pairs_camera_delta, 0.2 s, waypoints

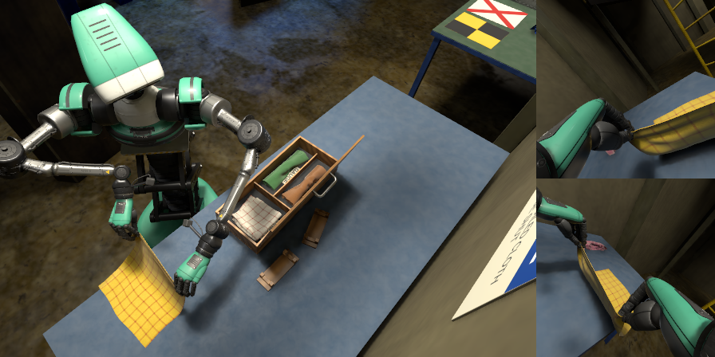R -457 195 1196, 15 76 64, -15 66 -74, 0, tips 7 43 124, 18 45 124, 3 56 129, -12 44 121, -28 49 109. L -274 350 1092, -29 84 46, 45 -31 84, 0, tips 16 -44 125, 23 -53 126, 4 -48 126, -13 -47 122, -27 -49 109. Base. Camera 2069, 2 -57 -82

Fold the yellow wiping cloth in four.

R: position x=-20 y=+17 z=-6 rotation rx=-1.3 ry=-0.1 rz=-0.4 thumb thumb_x=+11 thumb_y=+22 thumb_z=-9 index index_x=+2 index_y=-10 index_z=-4 middle middle_x=+1 middle_y=-14 middle_z=-7 ring ring_x=+0 ring_y=-1 ring_z=-1 little little_x=+0 little_y=+1 little_z=+0 | L: position x=-18 y=+16 z=-5 rotation rx=-0.5 ry=+0.0 rz=+0.2 thumb thumb_x=+1 thumb_y=-22 thumb_z=-9 index index_x=-3 index_y=+13 index_z=-5 middle middle_x=+1 middle_y=+7 middle_z=-4 little little_x=+0 little_y=+0 little_z=+0 | base forward=+0 left=+0 turn_left=+0.0
